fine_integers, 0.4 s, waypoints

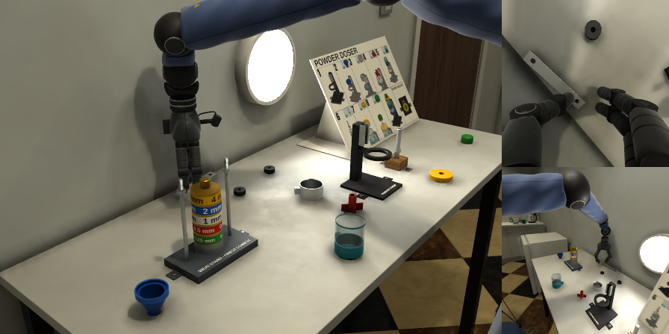R 975 -87 54, -1 0 -100, -86 52 0, 38, tips 0 -31 177, 15 30 178, -15 29 178. Base. Camera -2 564 604, 69 -60 -41, -66 -75 -2
97525,-8679,5428,15445,-27302,-27,3771,0,-3092,17659,1517,2951,17833,-1517,2908,17806,0,0,0

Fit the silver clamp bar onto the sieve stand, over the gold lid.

98047,-5574,5133,11706,-29047,80,3763,0,-3104,17656,1517,2966,17827,-1517,2923,17800,-2,-11,-8
